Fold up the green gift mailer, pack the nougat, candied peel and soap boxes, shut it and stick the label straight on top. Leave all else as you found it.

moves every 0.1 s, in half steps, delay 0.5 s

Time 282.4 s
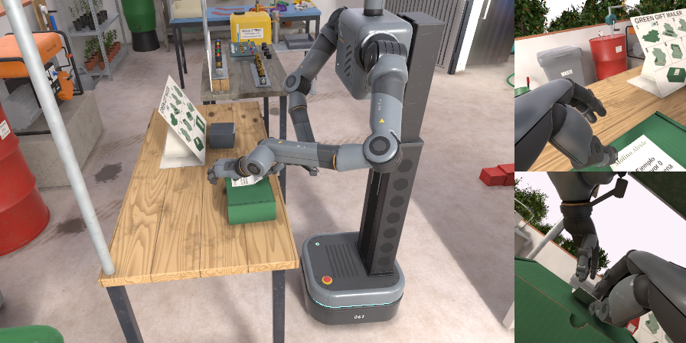C534 R494689533423562483440421487000t518537624i524552624m506551622r486559621e535642625 L465684522489585551597520488047t517485624i526422625m506421625r485422621e577631467

Rt501504499i500501500m500502501
Rt501506499i500502500m500504501 L500506500
Ri500502500
Rt501506499i500502500m500503500r500502500 Lt498501500
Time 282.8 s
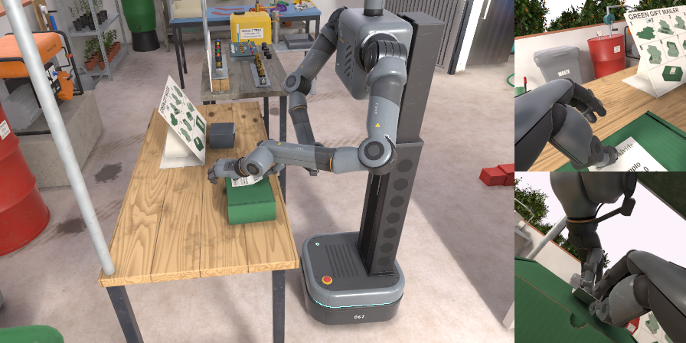C534 R494689533423562483440421487000t518537624i524552624m506551622r486559621e535642625 L464688528488585552597521488047t517485624i526422625m506421625r485422621e576636472

Rt501505499i500502500m500502500 Lt498501500
Ri500502500m500502500r500502500
Rt501502499i500502500m500502500r500502500 Lt498502500
Rt500499499i500502500m500502500r500502500
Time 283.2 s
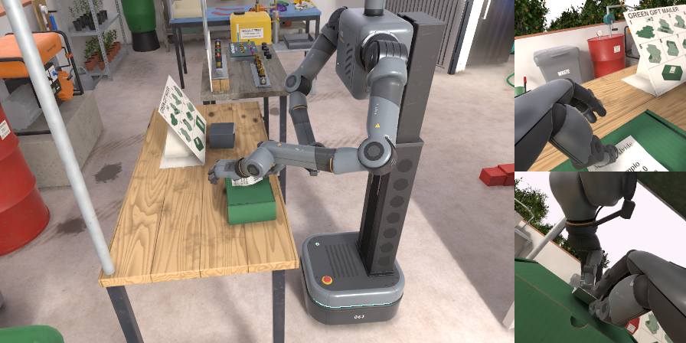C534 R494689533423562483440421487000t518539623i524554624m506553623r486559621e535642625 L464689528488585552597521488046t518484624i526422625m506421625r485422621e576636472

Rt500498499i500502500m500502500r500502500
Rt500497500i500502500m500503500r500502500 Lt497502500
Rt499495501i500502500m500503500r500502500
Rt499495502i500502500m500503501r500502500
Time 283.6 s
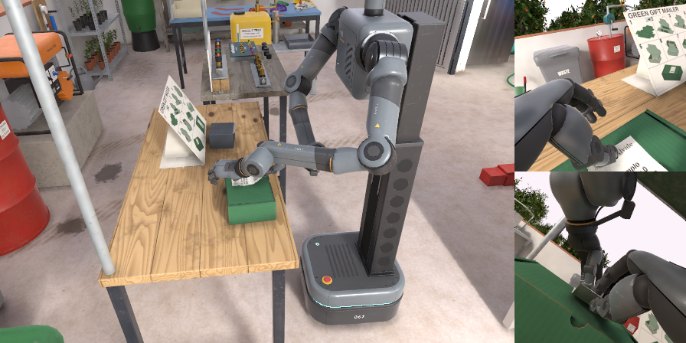C534 R494689533423562483440421487000t518542623i524558624m506557623r486561621e535642625 L464689529488585552597521488046t518484624i526422625m506421625r485422621e576636472

Rt499498502i500502500m500504501r500502500
Rt500502501i500502500r500502499
Rt500504500i500502500m500503500r500502500
Rt501507498i500502500m500503500r500503500
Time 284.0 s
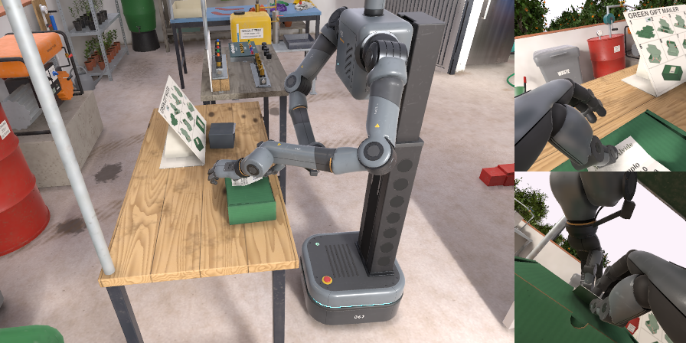C534 R494689533423562483440421487003t518541622i525560624m506560623r486564621e535642625 L464689529488585552597521488046t517485624i526422625m506421625r485422621e576636472

Rt500502499i500502500m500503500r500502500
Rt500497500i500502499
R497500500i500502500 Lt497502500
Rt499496500
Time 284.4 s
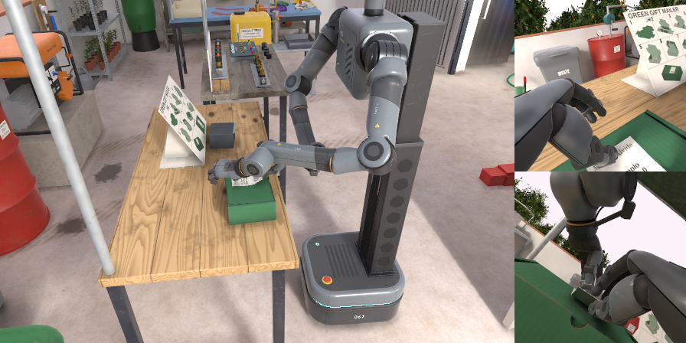C534 R494689533423562483440421487009t518538624i525562624m506564624r486566621e535642625 L464689529488585552597521488046t517485624i526422625m506421625r485422621e576636472

Rt499496500
Rt499498500
Rt500502499
Rt501507498
